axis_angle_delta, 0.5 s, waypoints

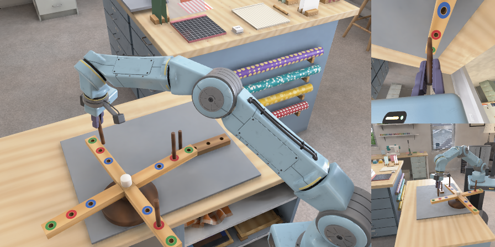R 657 -374 199, 15 -9 -98, 52 86 1, 10. Base. Camera 458 428 882, -6 -75 -66, -100 9 -1

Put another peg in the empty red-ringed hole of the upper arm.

position: 1.0 1.6 -1.0; rotation: -0.25 -0.97 0.00 0.7; gripper: 0.0
base: 0.0 0.0 0.0
